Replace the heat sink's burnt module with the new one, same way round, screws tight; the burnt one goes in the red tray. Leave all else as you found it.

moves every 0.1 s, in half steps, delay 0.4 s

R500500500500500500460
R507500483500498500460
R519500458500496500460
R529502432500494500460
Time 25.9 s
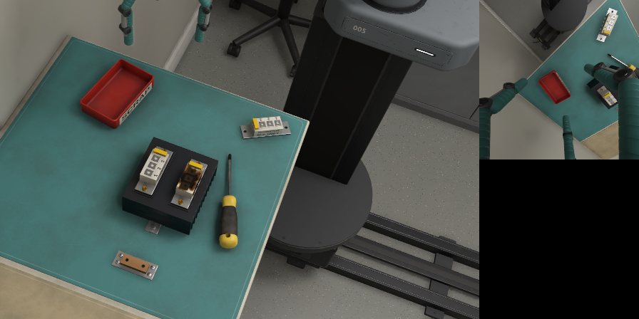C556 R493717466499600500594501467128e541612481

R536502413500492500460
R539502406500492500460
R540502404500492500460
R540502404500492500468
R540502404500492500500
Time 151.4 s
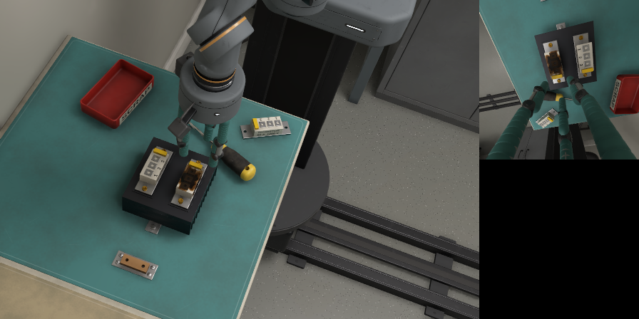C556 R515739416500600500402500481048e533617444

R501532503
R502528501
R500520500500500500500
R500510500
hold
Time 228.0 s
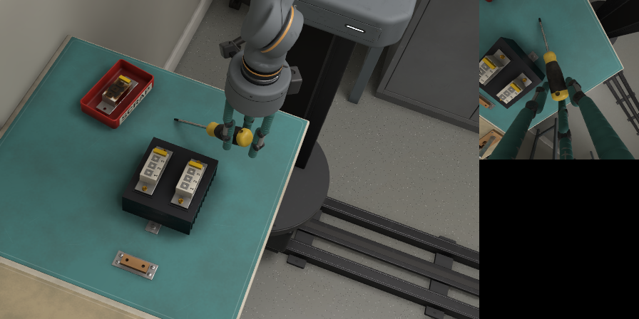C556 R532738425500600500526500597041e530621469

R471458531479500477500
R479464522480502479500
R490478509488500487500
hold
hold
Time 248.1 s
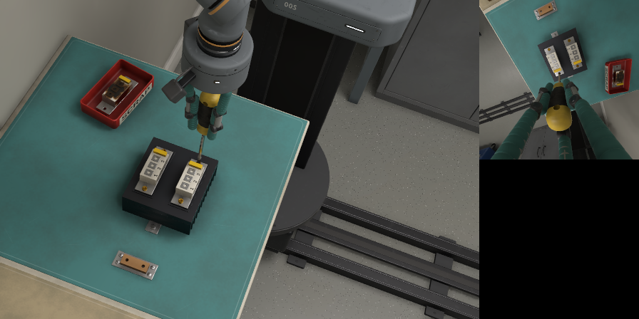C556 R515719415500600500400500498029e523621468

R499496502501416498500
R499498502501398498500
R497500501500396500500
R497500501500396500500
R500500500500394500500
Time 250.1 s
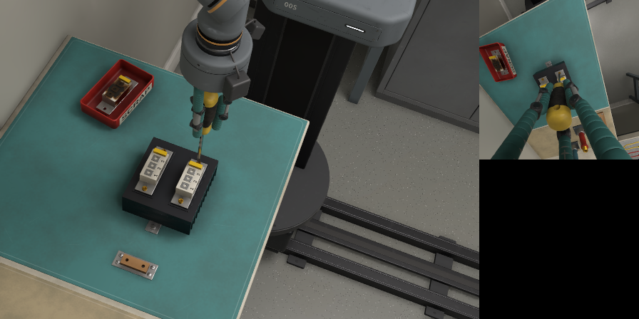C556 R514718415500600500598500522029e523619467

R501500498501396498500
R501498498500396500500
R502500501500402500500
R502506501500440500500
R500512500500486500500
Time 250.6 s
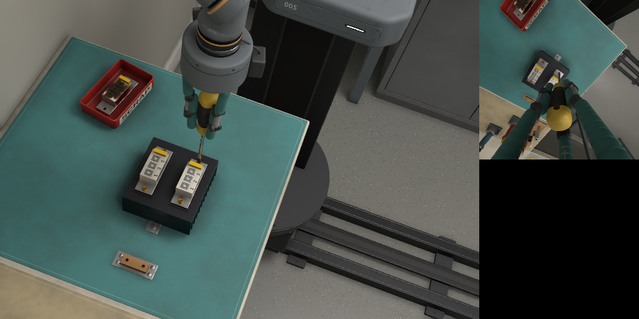C556 R515718414500600500534500594029e523620467

R500508500500540500500
R498504499500584500500
R498504499500604500500
R498504499500608500500e497508503
R497504501499606502500
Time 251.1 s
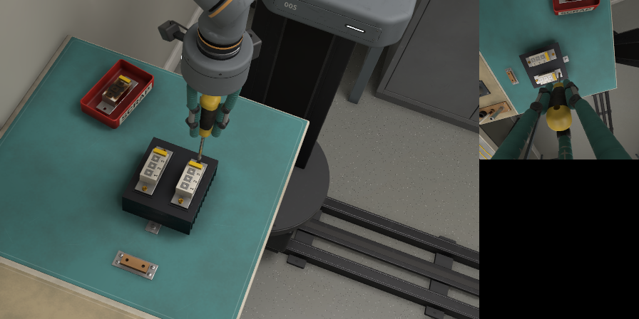C556 R515719414500600500501500600029e523620467

R497504501499606502500
R497504501500608500500
R497504501500608500500
R499504502499606502500
R499504502499606502500
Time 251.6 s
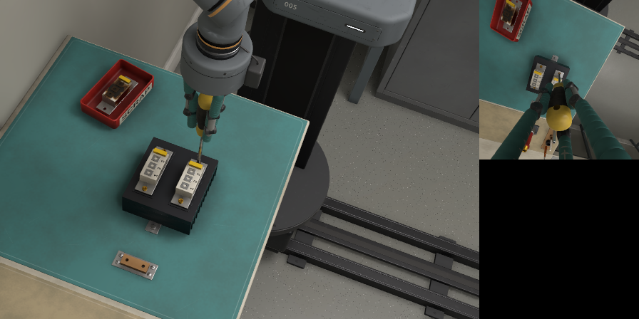C556 R515719415500600500584501555029e523620467

R499504502500608500500
R497504501500608500500
R499504502500606500500e498508506
R501504503499608502500
R501504503499608502500
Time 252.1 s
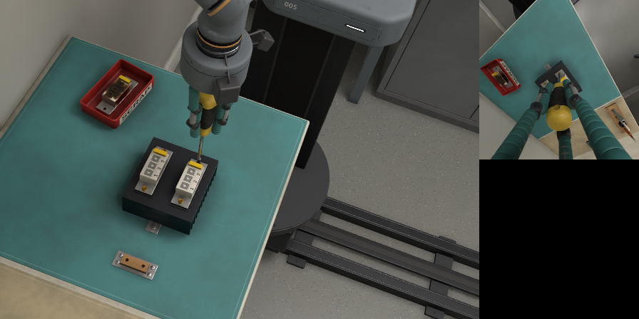C556 R515719415500600500591500458029e523620467

R500504500500608500500
R500504500502606501500
R502504501502606501500
R502504501499608502500
R502504501499608502500
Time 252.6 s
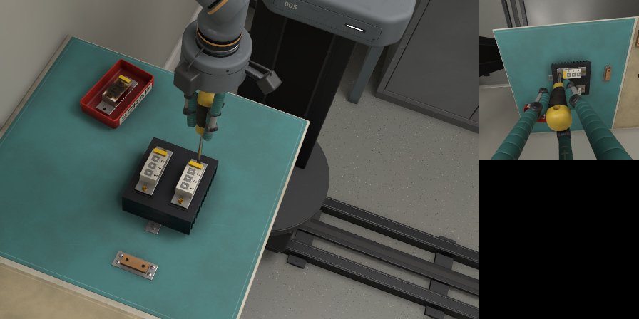C556 R515719415500600500513500401029e523621468

R502504501500608500500
R500504500500608500500e498508499
R501504498500608500500
R500504500500600500500
R500504500500562500500
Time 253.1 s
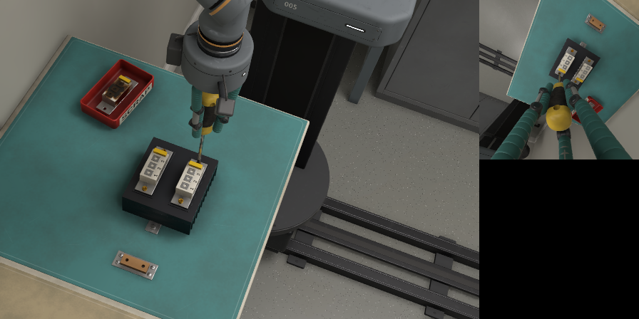C556 R515719415500600500424500435029e523620468

hold
hold
hold
R500496500502502501500
R500492500502494501500
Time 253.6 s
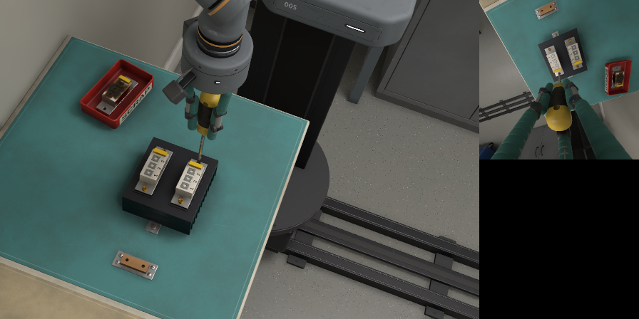C556 R515719415500600500400500497029e523621468

R500492500500456500500
R499496502501416498500
R499498502501400498500
R498500499500396500500
R497500501500396500500
R499500502501396498500
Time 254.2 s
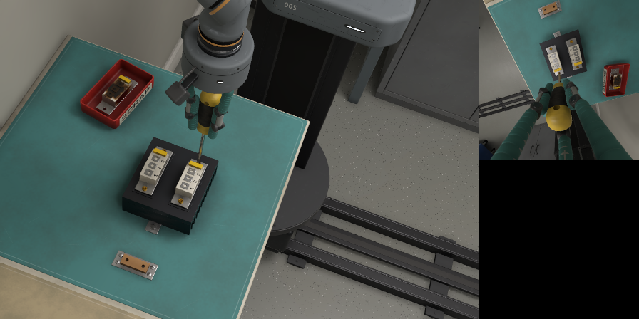C556 R515718415500600500403500474029e523620468

R498500499499394497500e497504503
R498500499498394499500
R497498501500396500500
R498498499501396498500
R499500497501394498500
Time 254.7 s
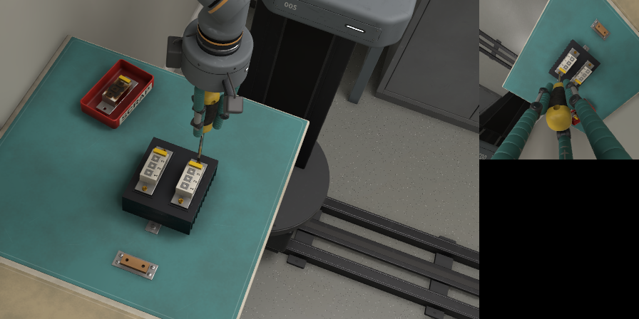C556 R515718415500600501469501405029e523620468

R499500497500394500500
R501500498500396500500
R501500498500396500500
R501500498501394498500
R500500500501394498500e497506501
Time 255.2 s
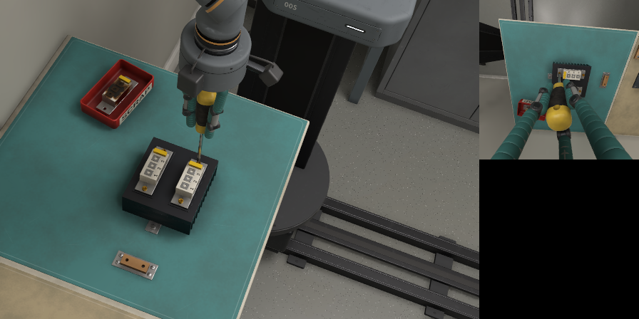C556 R514718415500600500564500423029e523620468

R500500500500396500500
R501498498500396500500
R503500497500394500500
R503500499501394498500
R502500501501396498500
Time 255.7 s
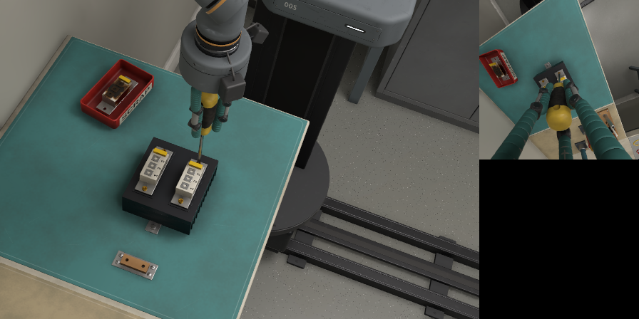C556 R514718415500600500599500512029e523620468

R502498501500394500500
R502500501500394500500
R502502501500402500500
R500506500500440500500
R500510500500486500500
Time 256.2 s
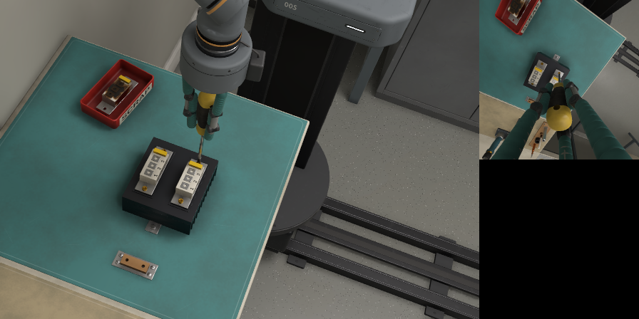C556 R515718414500600500543500590029e523619467

R500508500500540500500
R498504499500584500500e497508501
R498504499500602500500
R498504499500608500500
R498504499500608500500
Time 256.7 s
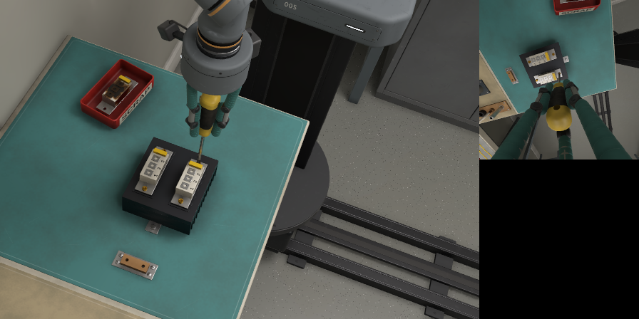C556 R515719415500600500494500600029e523619467

R498504499500606500500
R497504501499606502500
R499504502499608502500
R497504501500608500500e497506503
R497504501500606500500
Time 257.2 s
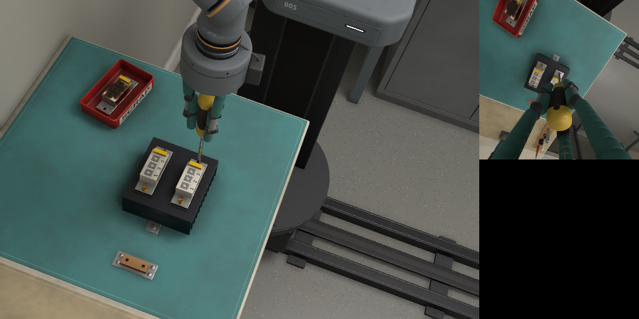C556 R515719414500600500578500562029e523620467

R499504504500606500500
R499504502499608502500
R499504502500608500500
R499504502500608500500
R499504502500608500500e498506506
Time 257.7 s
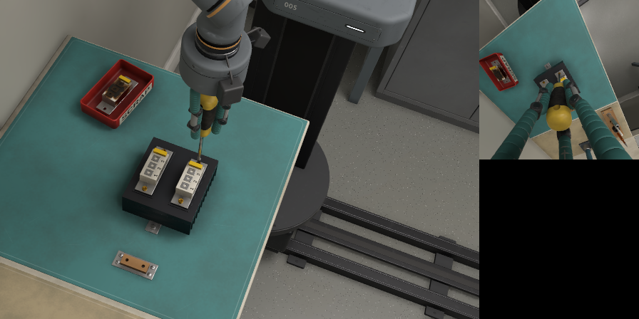C556 R514719415500600500595500468029e523620467

R501504503501606503500
R501504503499606502500
R502504501500608500500
R500504500502608501500
R502504501502608501500
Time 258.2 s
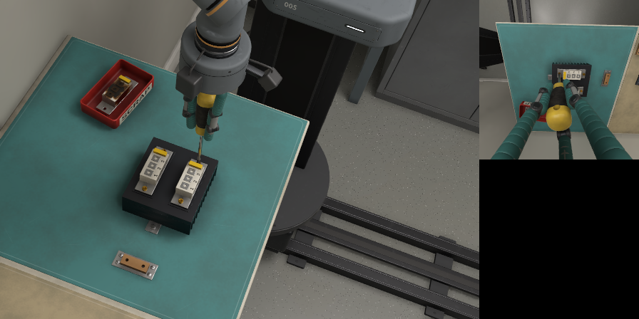C556 R515719415500600500523500403029e523621468

R502504501500606500500
R502504501500606500500e499508504
R501504498500608500500
R501504498500600500500
R501504498500562500500
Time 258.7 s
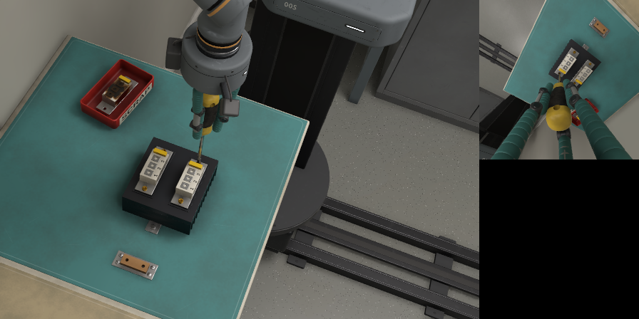C556 R515719415500600500431500428029e523621468

hold
R500504500500504500500
R500504500500502500500
hold
hold
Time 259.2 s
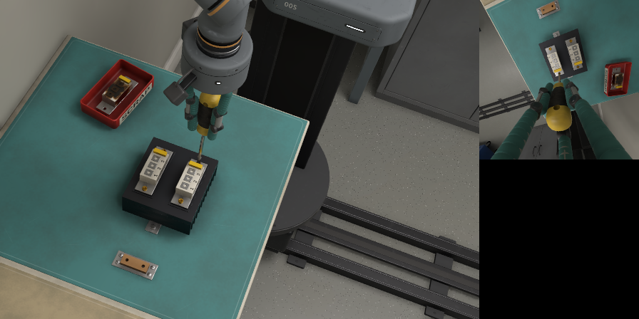C556 R515719415500600500400500497029e523622468

R500496500
R500492500500494500500
R500492500500456500500
R499496502500416500500
R499498502501398498500
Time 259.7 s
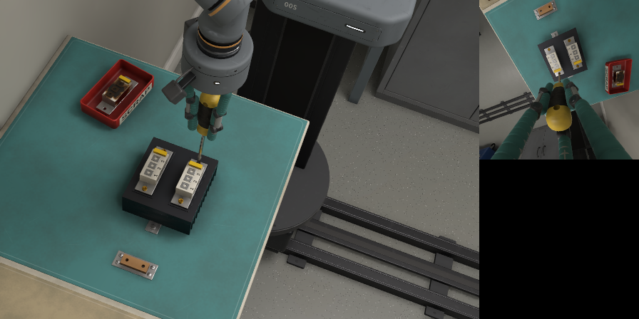C556 R515719415500600500400500498029e523621468

R497500501501394498500
R497500501500396500500
R497500501500396500500
R498500499500396500500
R498500499501394498500e499504504
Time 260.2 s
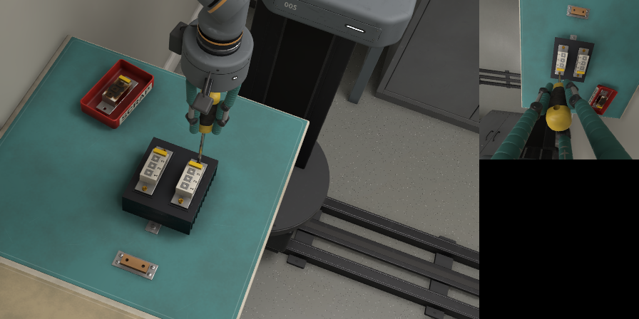C556 R515718415501600500427501431029e523620468

R498498499501394498500
R500498500501396498500
R499500497500396500500
R499502497500396500500
R500500500501394498500
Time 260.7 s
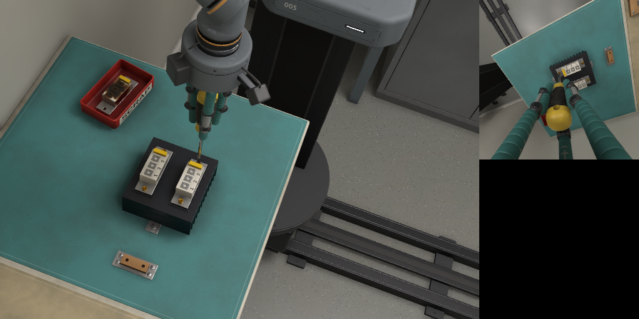C556 R515718415500600501519501402029e523621468

R500498500501394498500
R499498497500396500500
R501500496500394500500
R501500498501394498500
R500500500501396498500
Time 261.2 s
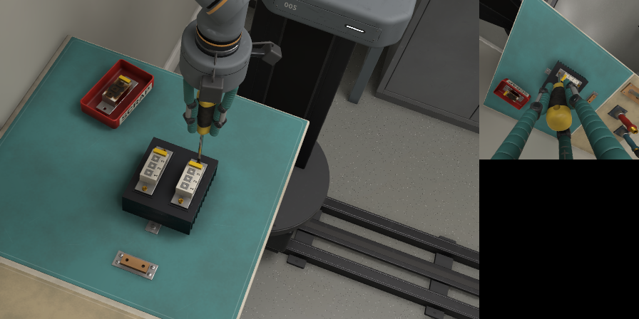C556 R514718415500600500593500463029e523620467

R500500500501396498500e499504504
R503500499500394500500
R503500499500394500500
R503500499500396500500
R503500499501396498500
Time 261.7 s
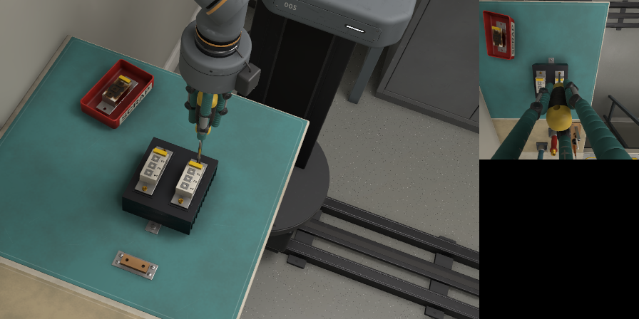C556 R515718414500600500581500558029e523620467

R502500501501402498500
R501506503500438500500
R500510500500486500500
R500508500500542500500
R498504499500584500500
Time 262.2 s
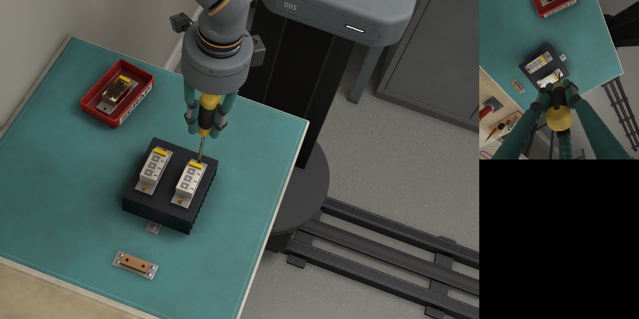C556 R515718414500600500497500600029e523619467

R498504499500602500500e497508503
R498504499500606500500
R497504501499606502500
R497504501499608502500
R497504501500608500500
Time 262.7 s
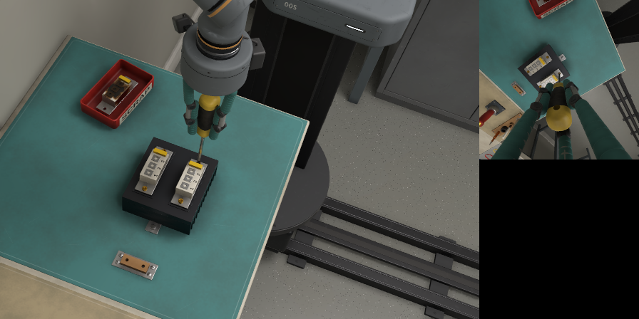C556 R515719414500600500538500592029e523620467

R497504501500608500500
R497504501500606500500
R499504502500608500500
R499504502499608502500e499508502
R499504502499606502500
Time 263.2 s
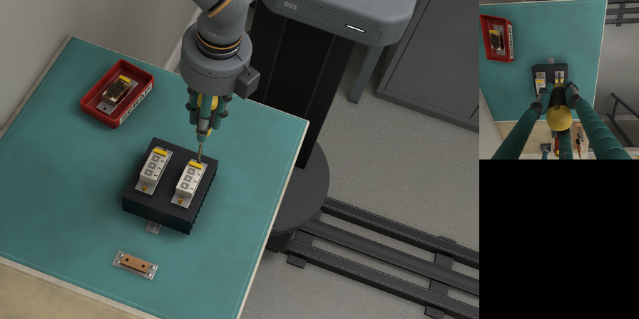C556 R515719415500600500599500517029e523620467

R499504502500606500500
R499504502500608500500
R501504503500608500500
R501504503499606502500
R502504501500606500500
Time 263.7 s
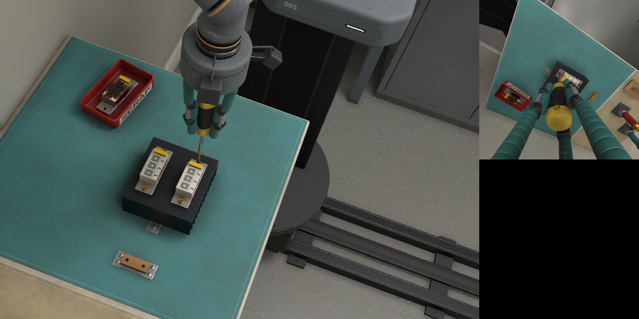C556 R515719415500600500568500426029e523621467

R500504500502608501500
R502504501502608501500
R502504501500608500500e499508504
R502504501500608500500
R502504501500606500500
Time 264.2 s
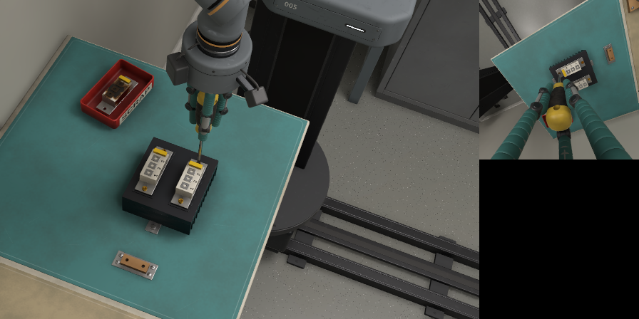C556 R515719415500600500474500403029e523621467

R501504498502606501500
R501504498502600501500
R500504500500562500500
R499504502500522500500
R500504500500506500500
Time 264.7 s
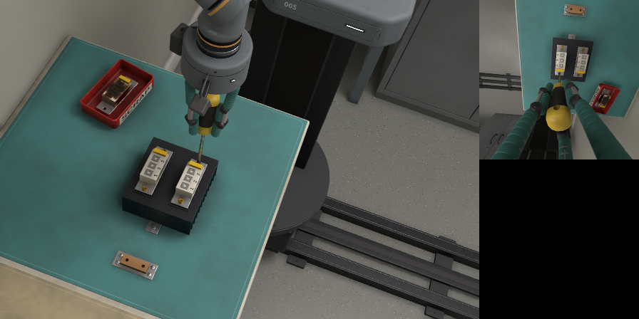C556 R515719415500600500405500470029e523621468

hold
hold
R500496500
R500492500500492500500
R499492502500456500500
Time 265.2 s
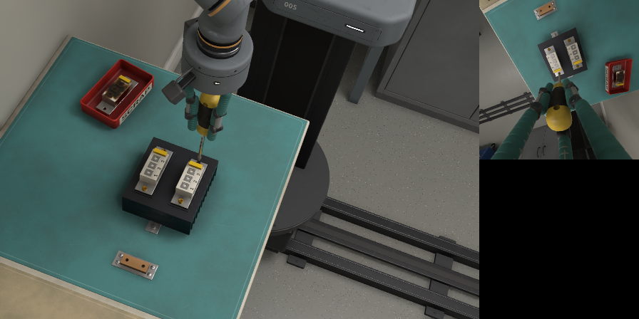C556 R515719415500600500400500498029e523621468

R499496502500416500500
R497498501501398498500
R498500499501396498500
R497500501500396500500e499504502
R499500502500394500500
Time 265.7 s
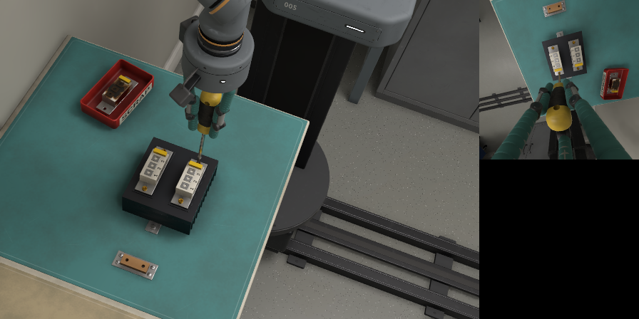C556 R515718415500600500406500465029e523620468

R499498502501394498500
R498500499501396498500
R499500497501396498500
R498500499500396500500
R498500499500394500500
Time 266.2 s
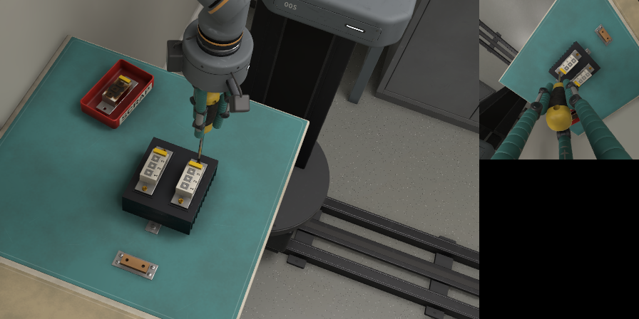C556 R515718416500600500479500402029e523621468

R498500499501394498500
R499500497501396498500
R499500497501396498500e499504504
R501498498500394500500
R500498500498394499500
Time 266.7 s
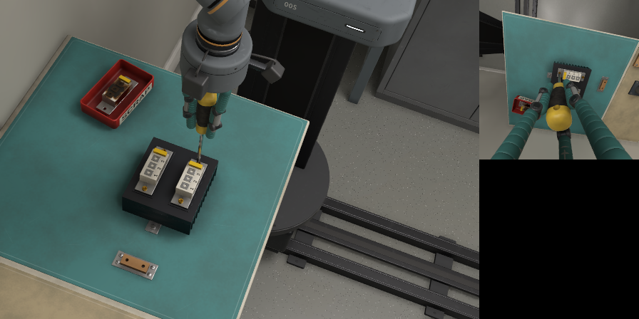C556 R514718415500600500571501430029e523620467

R501500498501396498500
R501500498501396498500
R503500499500394500500
R503500499500394500500
R503500499500396500500
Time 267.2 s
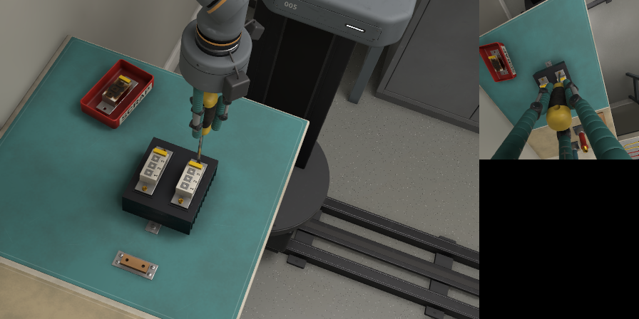C556 R514718415500600500598500522029e523620467

R503500499501396498500
R502498501500394500500
R502500501500402500500e500506504
R502506501500440500500
R499512502500486500500
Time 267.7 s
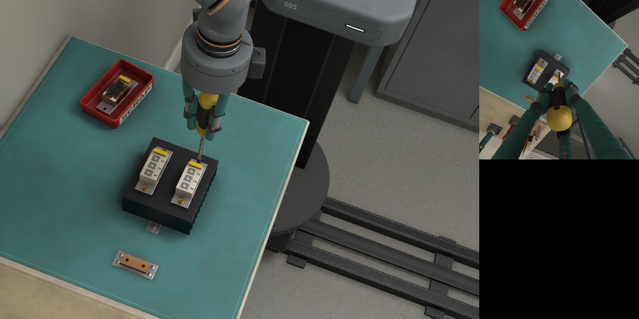C556 R515718414500600500534500594029e523619467

R498508499500540500500
R498504499500584500500
R498504499500602500500
R498504499500606500500
R498504499500608500500
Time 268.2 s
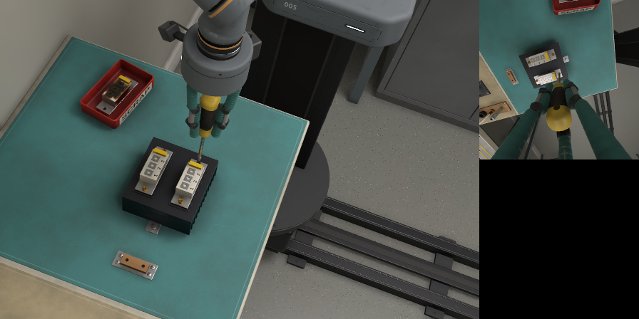C556 R515720414500600500501500600029e523620467

R497504501500608500500
R497504501500608500500
R499504502499608502500
R499504502499608502500e500508506
R499504502500606500500
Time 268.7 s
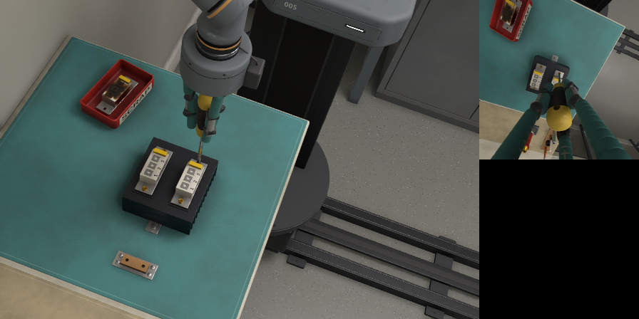C556 R515720414500600500584500554029e523620467

R499504502500606500500
R499504502500608500500
R499504502500608500500
R501504503500606500500
R501504503500606500500
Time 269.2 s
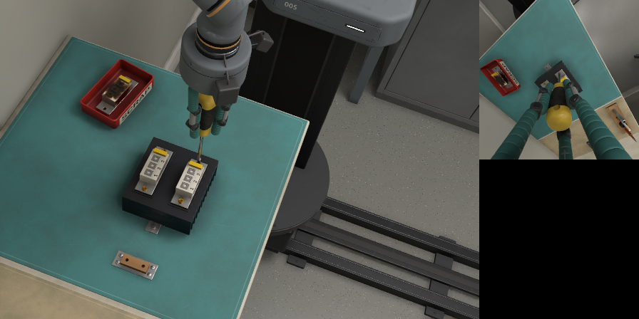C556 R514720415500600500591500458029e523621467

R502504501502608501500
R502504501502608501500
R502504501500606500500
R501504503500608500500e498510506
R502504501500608500500
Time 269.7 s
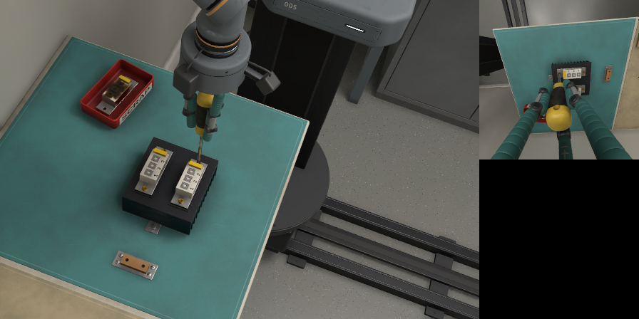C556 R515720415500600500514500401029e523621468

R502504501500608500500
R503504499502606501500
R501504498502608501500
R501504498500600500500
R500504500500562500500
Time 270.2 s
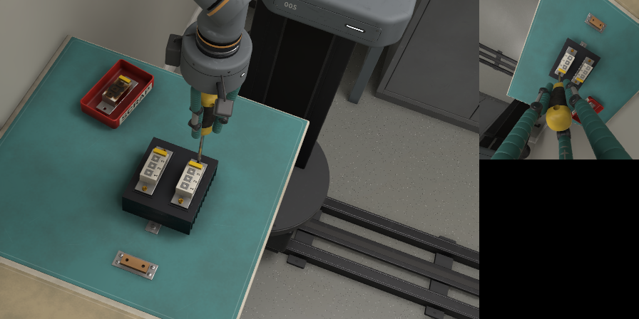C556 R515720415500600500424500435029e523622468

R500504500500522500500
hold
hold
R500496500
R500492500500494500500
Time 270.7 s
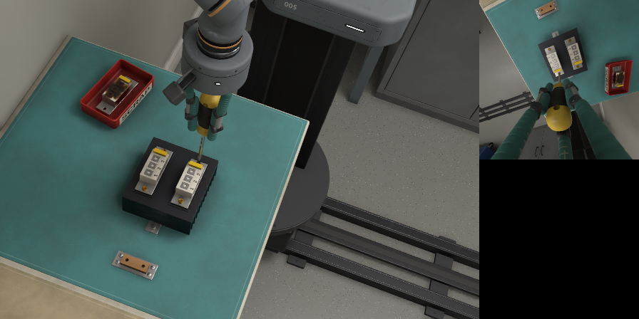C556 R515720415500600500400500497029e523622468

R500492500500456500500
R499496502500416500500
R499498502501400498500
R497500501501396498500
R497500501500394500500
R500500500500396500500
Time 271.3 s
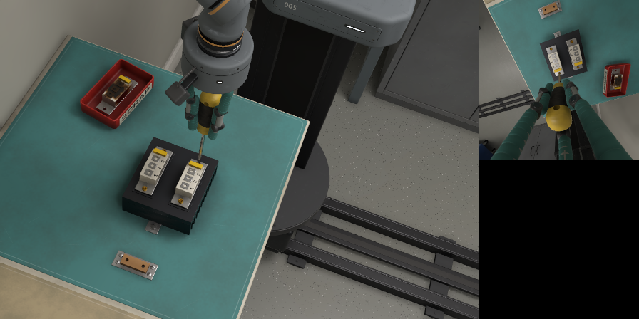C556 R515718415500600500403500474029e523621468

R498500499500396500500e499504502
R498500499501396498500
R497498501501394498500
R498498499501394498500
R499500497500396500500
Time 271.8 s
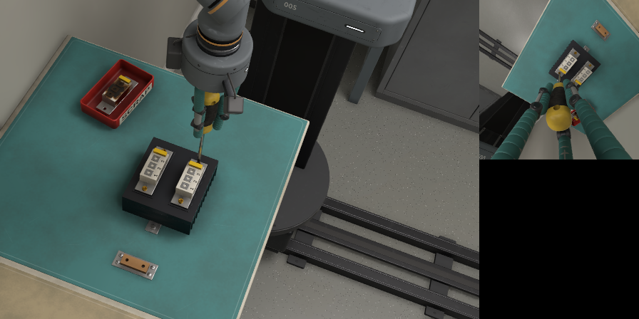C556 R515718415500600500469500405029e523621468

R498500499500396500500
R498500499501394498500
R501500498501394498500
R501500498500396500500
R501500498500394500500e501502503
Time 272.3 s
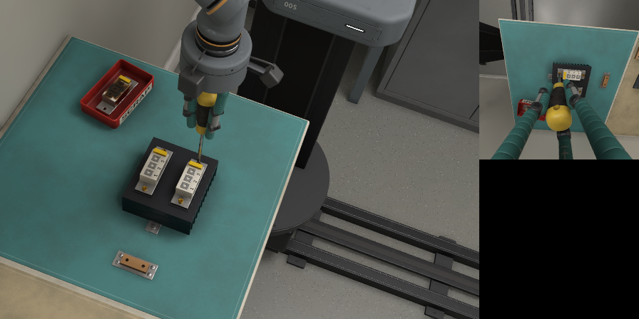C556 R514718415499600500563501423029e523620468

R501498498501394498500
R501498498501396498500
R501500498501396498500
R503502499500396500500
R503500499500394500500
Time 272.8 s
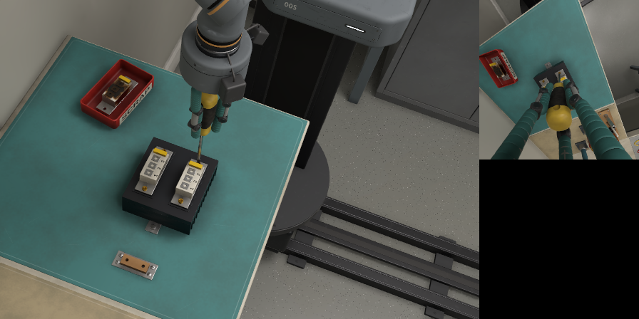C556 R515718415499600500599501513029e523620467

R502498501500394500500
R502500501501394498500
R502500501501402498500e499506504
R502506501500440500500
R499510502500486500500
